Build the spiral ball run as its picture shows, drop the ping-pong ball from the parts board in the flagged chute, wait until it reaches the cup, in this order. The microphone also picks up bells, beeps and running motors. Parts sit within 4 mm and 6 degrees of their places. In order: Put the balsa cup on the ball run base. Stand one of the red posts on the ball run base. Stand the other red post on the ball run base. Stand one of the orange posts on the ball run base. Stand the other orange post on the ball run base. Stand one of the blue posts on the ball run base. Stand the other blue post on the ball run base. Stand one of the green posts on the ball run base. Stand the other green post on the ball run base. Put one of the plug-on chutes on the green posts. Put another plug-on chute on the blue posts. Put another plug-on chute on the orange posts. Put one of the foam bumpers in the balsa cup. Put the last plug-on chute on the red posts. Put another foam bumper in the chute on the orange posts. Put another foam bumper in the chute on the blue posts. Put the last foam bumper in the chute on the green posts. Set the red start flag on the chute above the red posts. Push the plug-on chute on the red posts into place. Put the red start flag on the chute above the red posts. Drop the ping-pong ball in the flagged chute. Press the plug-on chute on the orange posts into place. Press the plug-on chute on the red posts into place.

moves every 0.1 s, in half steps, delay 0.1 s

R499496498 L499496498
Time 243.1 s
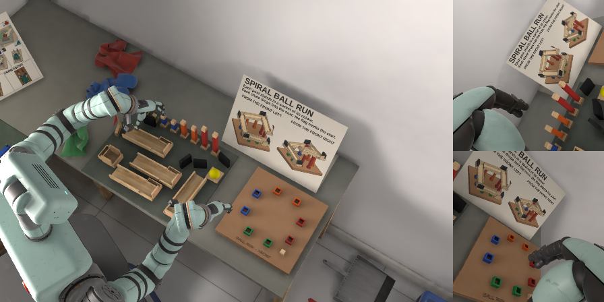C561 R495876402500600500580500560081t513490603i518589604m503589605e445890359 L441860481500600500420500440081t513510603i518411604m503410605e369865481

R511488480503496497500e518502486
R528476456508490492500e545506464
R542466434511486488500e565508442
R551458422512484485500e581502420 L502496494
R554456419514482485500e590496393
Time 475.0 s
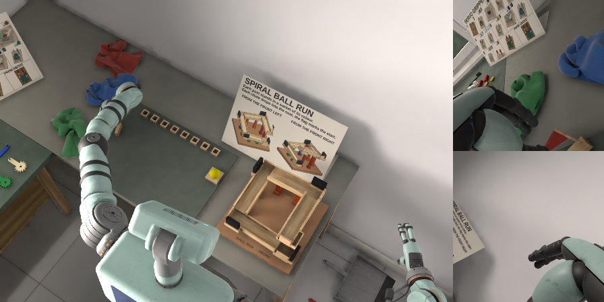C561 R624840370501582558501442582081t513490603i518589604m503590605e586853276 L396914519501600499598499481024t512479605i518442606m504442605e404846445

hold
hold
hold
hold
L503498497
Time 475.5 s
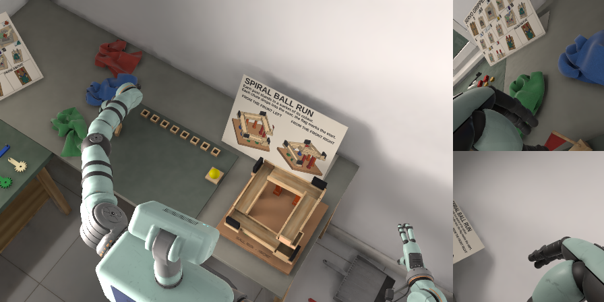C561 R624840369501582558501442582081t513490603i518589604m503590605e586853276 L396914519500600500598500481024t512479605i518442606m504442605e404846445

hold
hold
hold
L501506496t501493500i500508500m499505500
L501518496
L501522496t500493500i500508499m500505500
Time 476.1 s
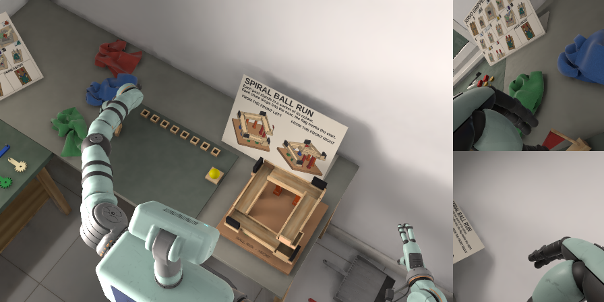C561 R624840369501582558501442582081t513490603i518589604m503590605e586853276 L397916519500600500598500481019t512476605i518445606m503444606e405847445

L501520498t500494500i500508499m500506500
L499516498t500495500i500507500m500506500
L499510498t500495500i500506500m500506500
L499504498t500494500i500505500m500506500
Lm500506499
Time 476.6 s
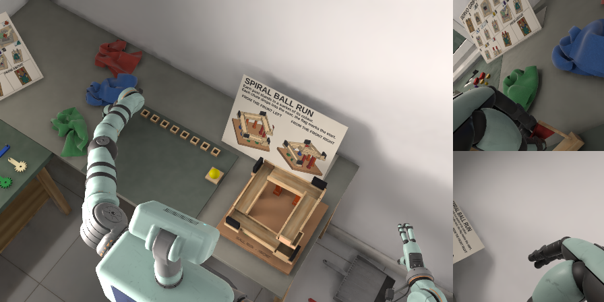C561 R624840369501582558501442582081t513490603i518589604m503590605e586853276 L397921519500600500598500481002t513469605i518455606m503453606e409850445

Lt500497499i500504499m500501500
Lt501493497i499507498m500501499
Lt501488495i499509496m500502498
Lt501487495
hold
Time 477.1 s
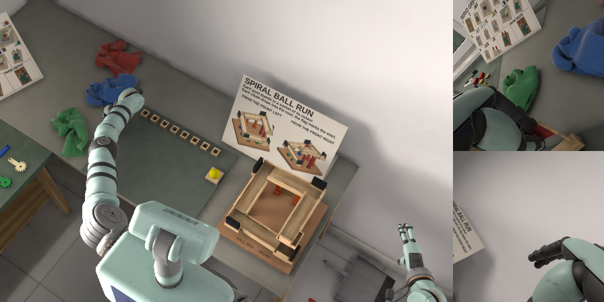C561 R624840369501582558501442582081t513490603i518589604m503590605e586853276 L397921519500600500598500481000t512467605i518457606m503454605e409850445

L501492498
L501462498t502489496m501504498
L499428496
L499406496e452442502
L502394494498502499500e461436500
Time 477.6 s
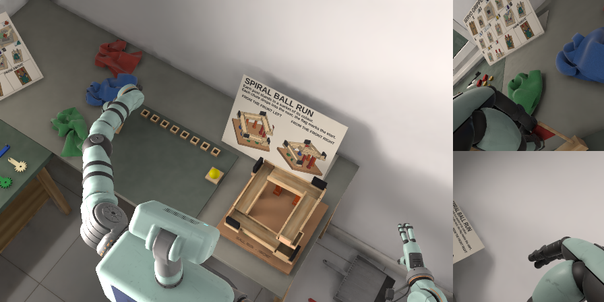C561 R624840370501582558501442582081t513490603i518589604m503590605e586853276 L397911519500600500598500481000t512467605i519457605m504454605e400842445

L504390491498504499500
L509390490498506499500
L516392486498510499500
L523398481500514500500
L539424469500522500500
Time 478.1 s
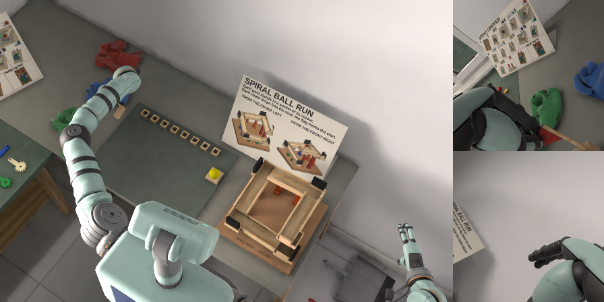C561 R624840369501582558501442582081t513490603i518589604m503590605e586853276 L400882516500600500597500474000t512466604i519457605m504455605e390826442

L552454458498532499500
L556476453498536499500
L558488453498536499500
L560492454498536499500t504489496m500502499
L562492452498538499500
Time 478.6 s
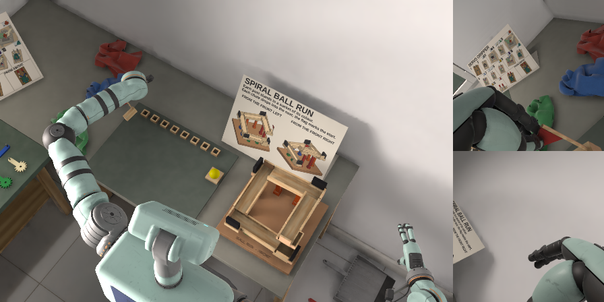C561 R624840369501582558501442582081t513490603i518589604m503590605e586853276 L415873505499600501584501446000t512466604i519457605m504455605e382820438

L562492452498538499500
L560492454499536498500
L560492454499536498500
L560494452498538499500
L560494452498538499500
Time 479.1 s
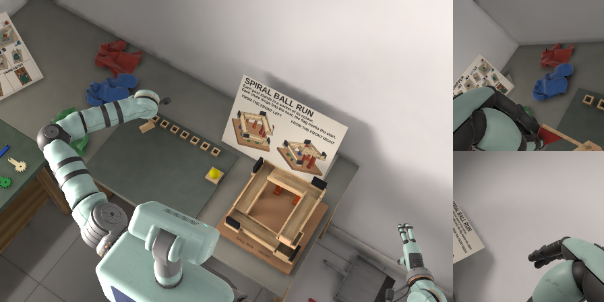C561 R624840369501582558501442582081t513490603i518589604m503590605e586853276 L432871492499600500560501420000t513466604i519457605m504455605e381819437

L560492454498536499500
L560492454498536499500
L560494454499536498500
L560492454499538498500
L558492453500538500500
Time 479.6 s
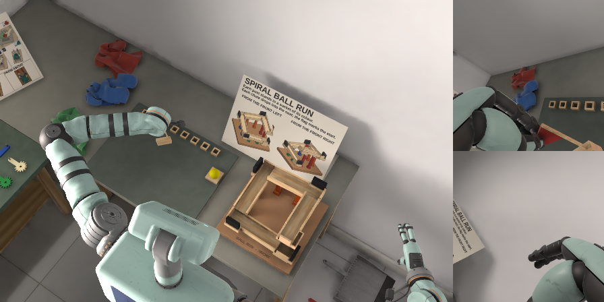C561 R624840369501582558501442582081t513490603i518589604m503590605e586853276 L449870479500600500528500404000t513466604i519457605m504455605e383820438

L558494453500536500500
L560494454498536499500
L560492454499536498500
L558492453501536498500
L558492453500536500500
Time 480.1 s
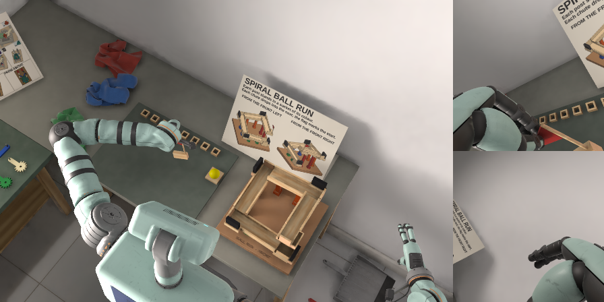C561 R624840369501582558502442582081t513490603i518589604m503590605e586853276 L466868466499600500493500400000t513466604i519457605m504455605e390823442

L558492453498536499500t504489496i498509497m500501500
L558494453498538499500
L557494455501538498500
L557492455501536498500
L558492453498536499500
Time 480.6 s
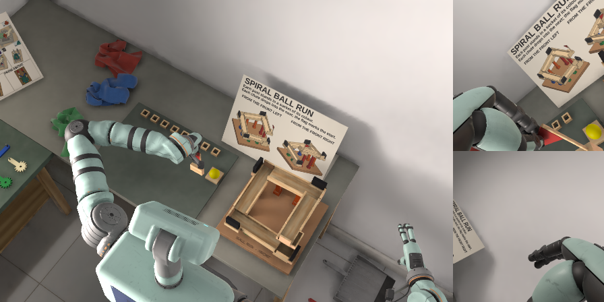C561 R624840369501582558502442582081t513490603i518589604m503590605e586853276 L482867453499600501458500409000t513466604i518456606m504455605e400827447

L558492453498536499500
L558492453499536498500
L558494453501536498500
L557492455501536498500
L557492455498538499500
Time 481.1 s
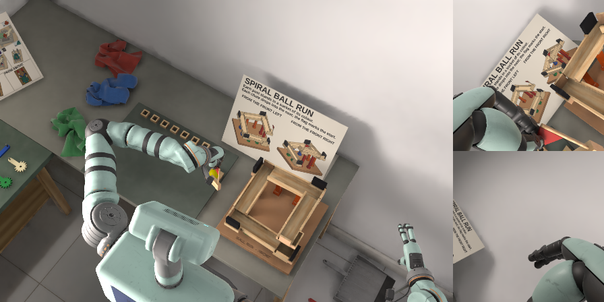C561 R624840369501582558502442582081t513490603i518589604m503590605e586853276 L499866440499600501430500429000t513466604i517456606m504455605e415831450

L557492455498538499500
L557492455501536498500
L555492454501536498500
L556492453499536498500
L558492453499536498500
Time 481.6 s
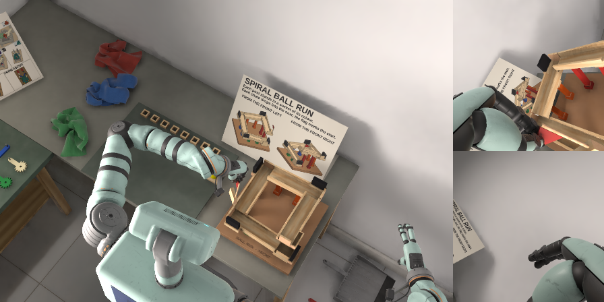C561 R624840369501582558502442582081t513490603i518589604m503590605e586853276 L516864427499600500409499458000t513466604i517456606m504455605e431835449

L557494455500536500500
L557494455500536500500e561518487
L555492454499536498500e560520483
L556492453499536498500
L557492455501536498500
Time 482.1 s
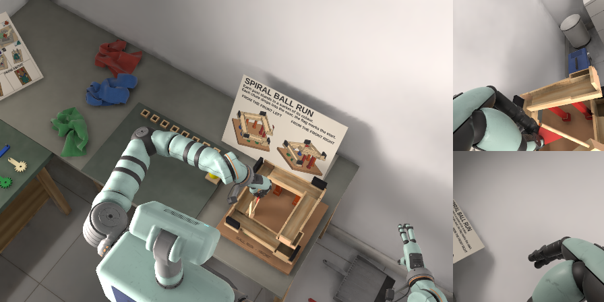C561 R624840369501582558502442582081t513490603i518589604m503590605e586853276 L533863414499600500400499492000t513466604i517456606m504455605e448838445

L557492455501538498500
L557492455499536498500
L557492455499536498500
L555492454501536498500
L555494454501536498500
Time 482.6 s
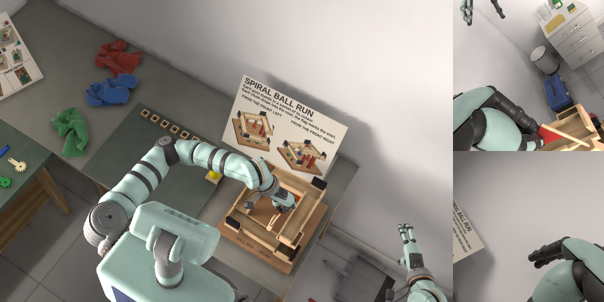C561 R624840369501582558502442582081t513490603i518589604m503590605e586853276 L551862400499600500405499531000t513466604i517456606m504455605e465838437

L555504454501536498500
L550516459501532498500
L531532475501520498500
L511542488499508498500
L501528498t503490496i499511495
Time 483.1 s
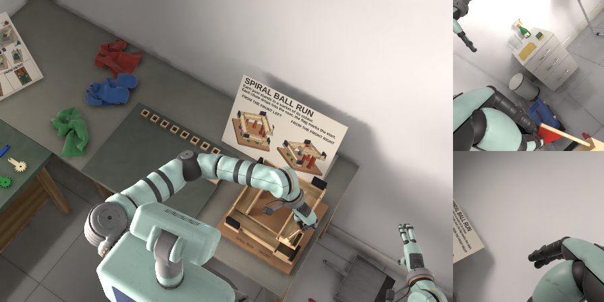C561 R625840369501582558502442582081t513490603i518589604m503590605e586853276 L562867391500600500415500553000t513466604i517456606m504455605e476842427

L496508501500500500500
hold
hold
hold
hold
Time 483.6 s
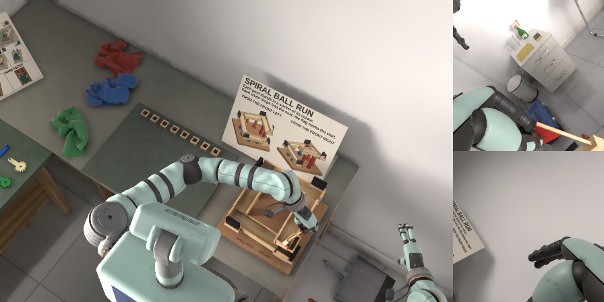C561 R624840369501582558502442582081t513490603i518589604m503590605e586853276 L563870391500600500415500553000t513465604i517456606m504454605e476842426

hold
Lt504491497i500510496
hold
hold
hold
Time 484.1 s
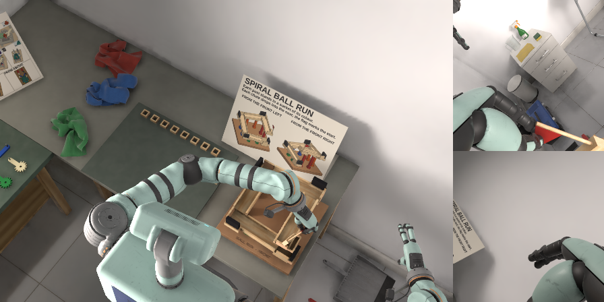C561 R624840369501582558502442582081t513490603i518589604m503590605e586853276 L563870391500600500415500553000t513465604i518456606m504454605e476842426

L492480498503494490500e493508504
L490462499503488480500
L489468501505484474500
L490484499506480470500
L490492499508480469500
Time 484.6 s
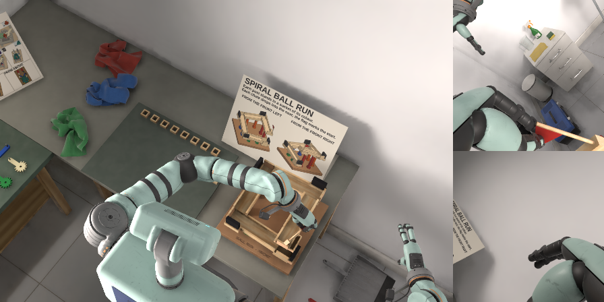C561 R624840369501582558501442582081t513490603i518589604m503590605e586853276 L562864391516599504411512545000t513466604i518456606m504455605e470846430

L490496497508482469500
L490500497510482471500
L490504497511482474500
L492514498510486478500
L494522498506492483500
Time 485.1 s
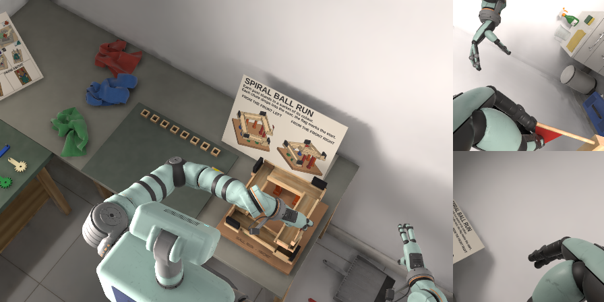C561 R624840369501582558501442582081t513490603i518589604m503590605e586853276 L561865391540590517411534531000t513466604i518456606m504455605e464858429

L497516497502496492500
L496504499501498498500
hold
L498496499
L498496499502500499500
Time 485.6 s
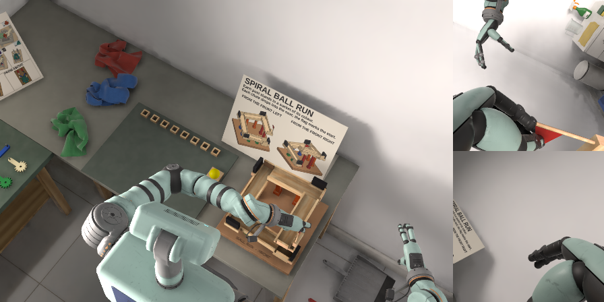C561 R624840369501582558502442582081t513490603i518589604m503590605e586853276 L561868391544588519412538529000t513466604i518456606m504455605e463862428

L493498502505496497500
L491502504507494496500
L493502502507496496500
L496502501
L498506499
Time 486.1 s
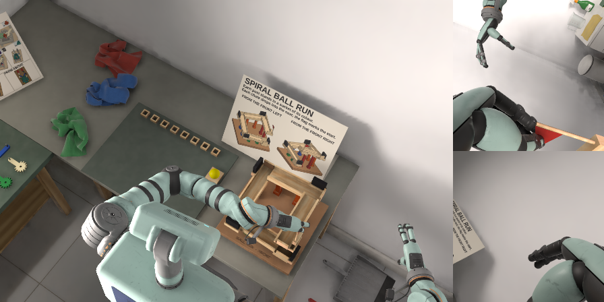C561 R624840369501582558501442582081t513490603i518589604m503590605e586853276 L560869392546585525412539528000t513466604i518456606m504455605e462864427

L498510499
L498510499
L498512501
L495514503t503492498i498511496m500502499
L495516503
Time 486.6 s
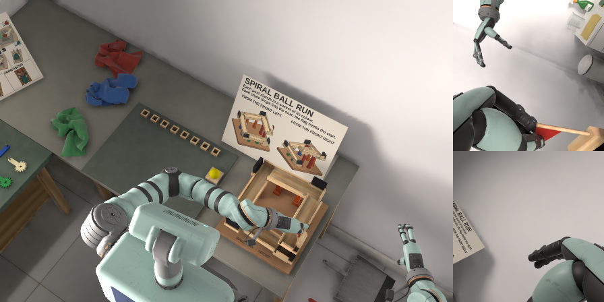C561 R624840369501582558501442582081t513490603i518589604m503590605e586853276 L560872392546585525413539528000t513466604i518456606m504455605e460865427

hold
L498504501t503490497
hold
hold
L500490500
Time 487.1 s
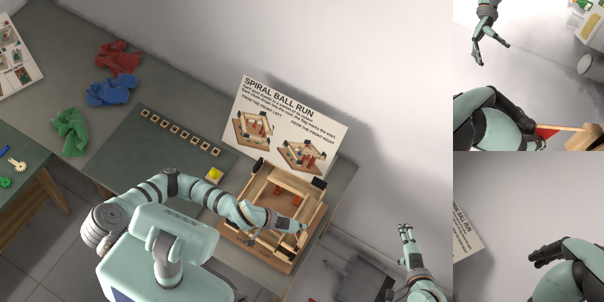C561 R624840369501582558501442582081t513490603i518589604m503590605e586853276 L559873392546585525413539528000t513467605i517457606m504455605e460866427

L500480500
L498484499t502489496i500509496m499500500
hold
hold
hold
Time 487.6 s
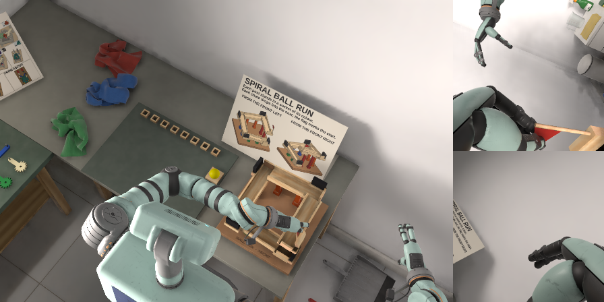C561 R624840369501582558502442582081t513490603i518589604m503590605e586853276 L560870392546585525412539528000t513467605i518457606m503455605e461865427

L498496499
hold
Li499506498m501500500
Lt501490497
hold
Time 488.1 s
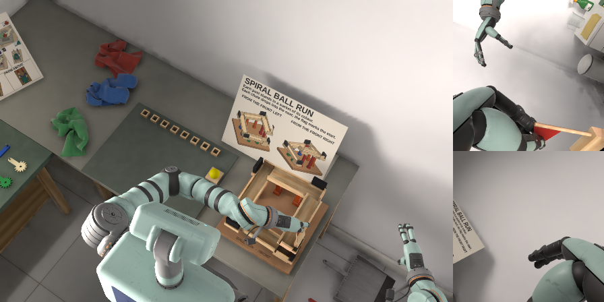C561 R624840369501582558502442582081t513490603i518589604m503590605e586853276 L560870393546585525412539528000t513466604i517455606m503454605e461865427

Lt501491497i500508497m500501500
Lt501492497
Li500507498
hold
hold
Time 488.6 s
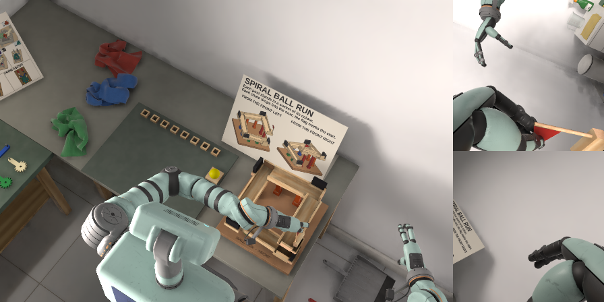C561 R624840369501582558502442582081t513490603i518589604m503590605e586853276 L560870393546585525412539528000t513465604i518455606m503454606e461865427

hold
hold
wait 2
L494496500
hold
hold
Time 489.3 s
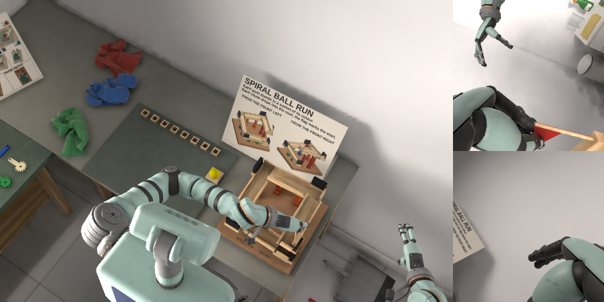C561 R624840369501582558502442582081t513490603i518589604m503590605e586853276 L559870393546585525412539528000t513466604i518456606m503454606e460865428

hold
L508496492506498508500
L520496487511496515500
L524496486513494520500
L522496485514496518500
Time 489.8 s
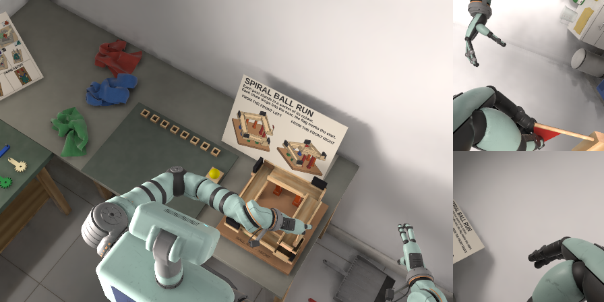C561 R624840369501582558502442582081t513490603i518589604m503590605e586853276 L563870391536588532408528528000t512466604i518456606m503454606e468860425

L511500490508498510500
L499508498
L496512501
L495516503t502492497
L495518505t503493498
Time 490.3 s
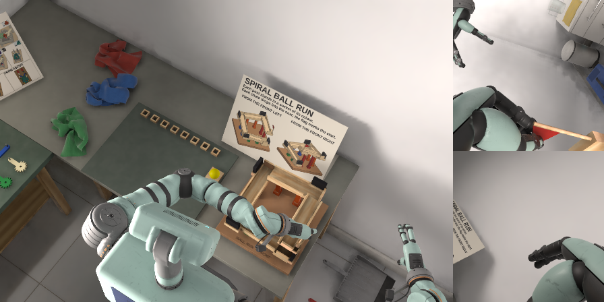C561 R624840369501582558501442582081t513490603i518589604m503590605e586853276 L564872389532588535407523528000t511465604i518456606m503452606e471859423

L496518507t505493498
Lt506492498i499504499
Lm500501499
Lt502494498i500503499
hold
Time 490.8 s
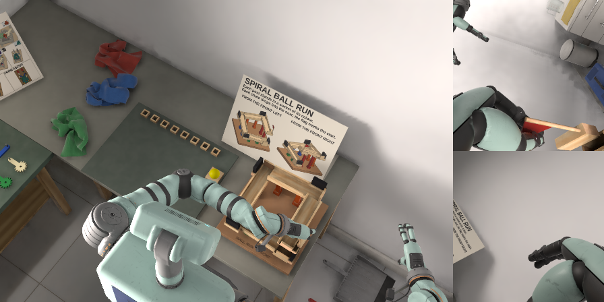C561 R624840369501582558502442582081t513490603i518589604m503590605e586853276 L564875390532588535407523528000t514464604i518457606m503455605e470860423

Lt501494498
hold
Lt501494498i499504499
hold
hold
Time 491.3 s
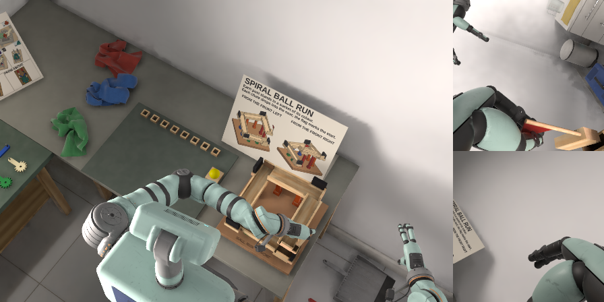C561 R624840369501582558502442582081t513490603i518589604m503590605e586853276 L564875390532588535407523528000t513463604i519457606m503454605e470860423

Lt502495498
Li499505498
hold
hold
L498494499
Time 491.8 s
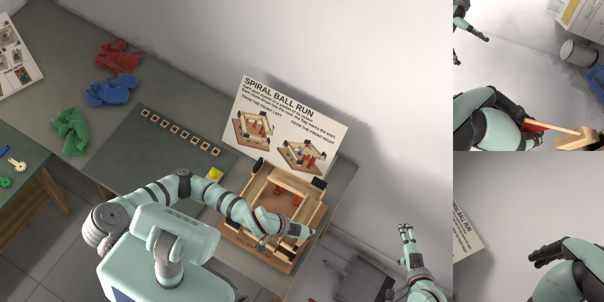C561 R624840369501582558502442582081t513490603i518589604m503590605e586853276 L564875390532588535407523528000t512462603i518457606m503454605e470860423

L496492499
L496490499
L498488499
L496486501
L491488502
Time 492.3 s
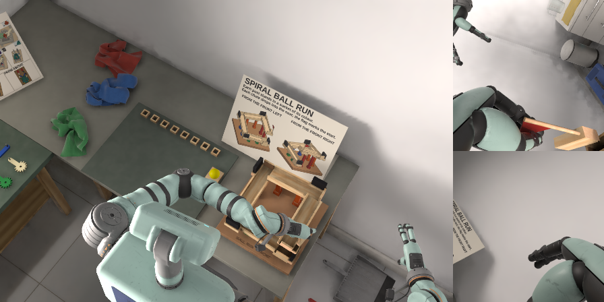C561 R624840369501582558502442582081t513490603i518589604m503590605e586853276 L564873390532588535407523528000t512462603i518457606m503454605e470859423

L486490505
L483492508
L481494508
L481494510
L479494511
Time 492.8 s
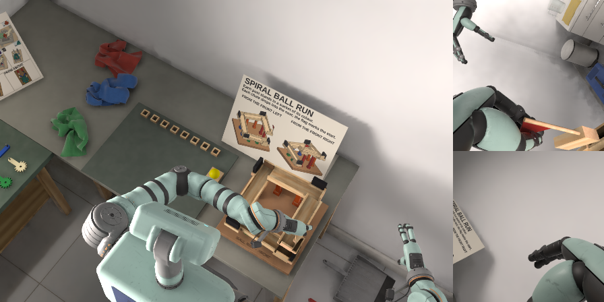C561 R624840369501582558501442582081t513490603i518589604m503590605e586853276 L560871393532588535407523528000t512462603i518457606m503454605e467859426

L477496510
L476496514
L474494514
L473494516
L471496515
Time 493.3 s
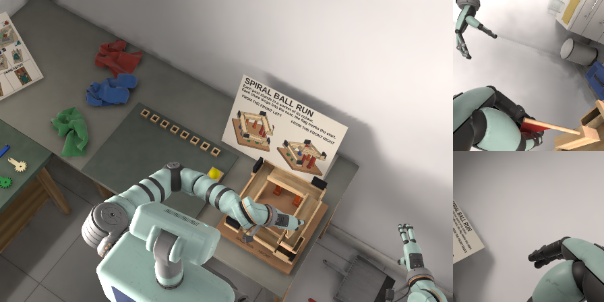C561 R624840369501582558501442582081t513490603i518589604m503590605e586853276 L554871397532588535407523528000t512462603i518457606m503454605e462860430

L469496517
L468496519
L468496519
L466496518
L464496520
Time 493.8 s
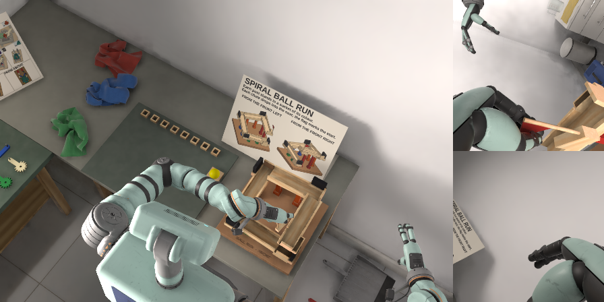C561 R624840369501582558501442582081t513490603i518589604m503590605e586853276 L546870402532588535407523528000t512462603i518457606m503454605e453861434

L463496521
L463498521
L461498521
L461496521
L459496522
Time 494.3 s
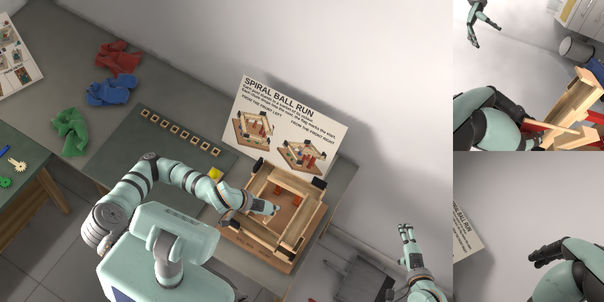C561 R624840369501582558501442582081t513490603i518589604m503590605e586853276 L536870408533588535407523528000t512462603i518457606m503454605e442861438

L459498524
L459498524
L459498524
L457498524
L456498526
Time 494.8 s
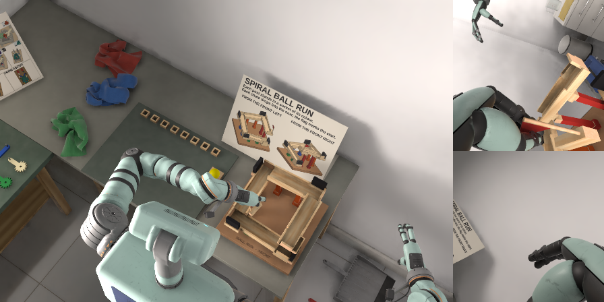C561 R624840369501582558501442582081t513490603i518589604m503590605e586853276 L525870416532588535407523528000t512462603i518457606m503454605e429860442

L456498526
L454500525
L454500527
L456500528
L456502526
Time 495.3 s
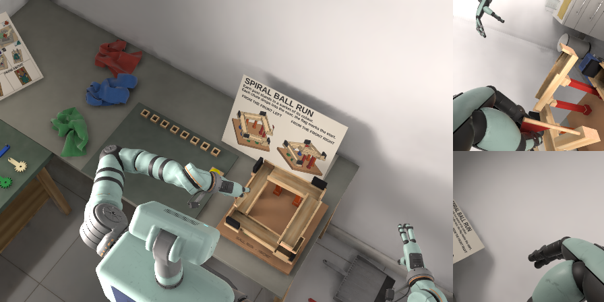C561 R624840369501582558501442582081t513490603i518589604m503590605e586853276 L512871424532588535407523528000t512462603i518457606m503454605e412857442

L454504525
L454504527
L454504527
L454506527
L454508525
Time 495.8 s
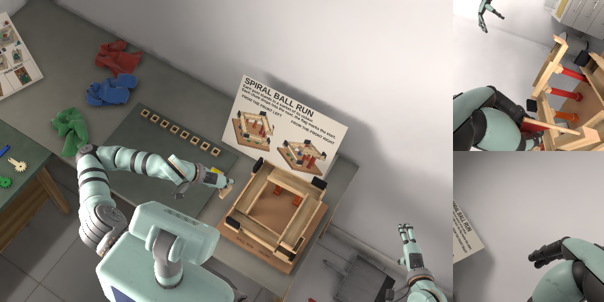C561 R624840369501582558501442582081t513490603i518589604m503590605e586853276 L501873431532588535407523528000t512462603i518457606m503454605e395853440

L456510526
L456512526
L456514526
L457514524
L459516524e460484477
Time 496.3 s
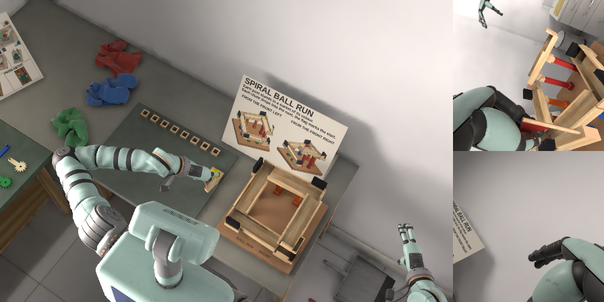C561 R624840369501582558501442582081t513490603i518589604m503590605e586853276 L489877438532588535407523528000t512462603i518457606m503454605e381846434

L460520525
L461524521
L464524520
L466526518
L468530519
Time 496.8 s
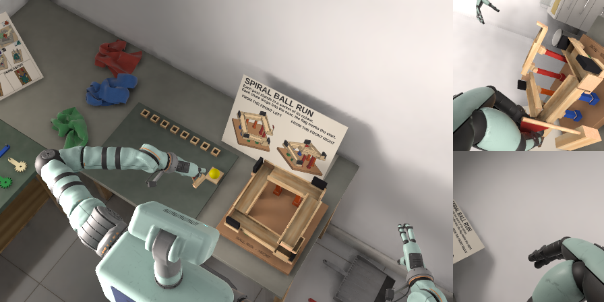C561 R624840369501582558501442582081t513490603i518589604m503590605e586853276 L479884445532588535407523528000t512462603i518457606m503454605e372842429

L471530517
L474530514
L474532514
L474530514
L477530510
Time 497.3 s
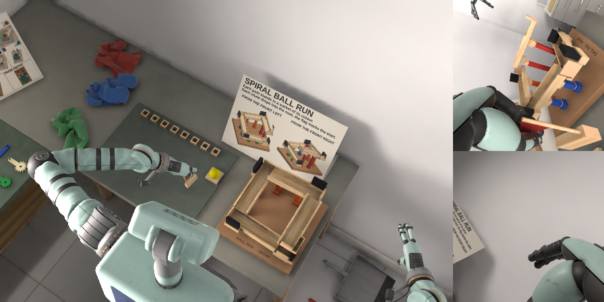C561 R624840369501582558501442582081t513490603i518589604m503590605e586853276 L472893450532588535407523528000t512462603i518457606m503454605e368840426

L479530511
L481530510
L483530508
L485530509
L488530505
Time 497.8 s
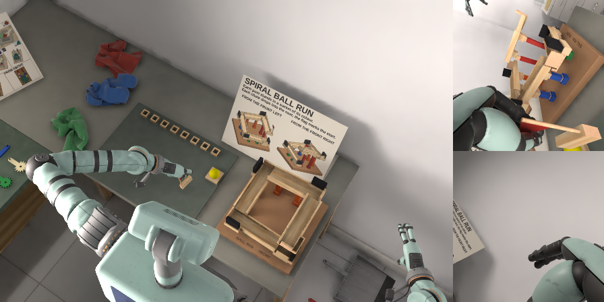C561 R624840369501582558501442582081t513490603i518589604m503590605e586853276 L468902453532588535407523528000t512462603i518457606m503454605e368842424

L489528503
L491528504
L494528500
L496526499
L498522499
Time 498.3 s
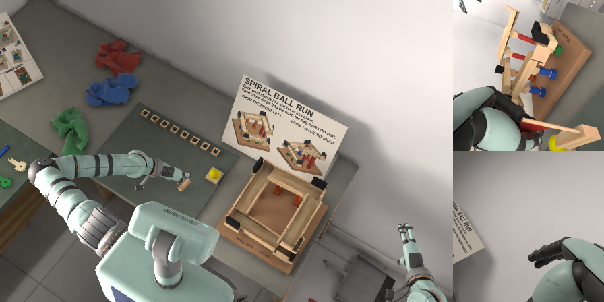C561 R624840369501582558501442582081t513490603i518589604m503590605e586853276 L466911453532588535407523528000t512462603i518457606m503454605e368847423

L498522499
L498520499
L498518499
L499516498
L499514498
